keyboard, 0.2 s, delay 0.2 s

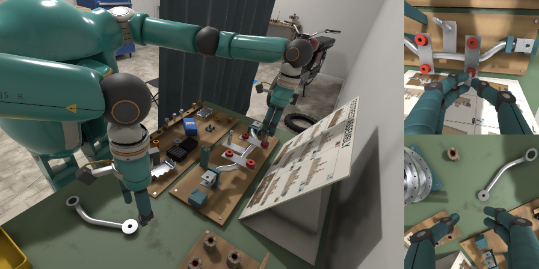R -92 377 274, 0 100 1, -51 -1 86, 43, tips 0 -31 146, 12 29 146, -12 29 147. L 252 369 581, -6 100 -7, 54 9 84, 1, tips 0 7 145, 12 -13 147, -12 -11 146. Base. Camera 1346, 5 57 82, 100 -9 0

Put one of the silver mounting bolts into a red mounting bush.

L> f10 x1
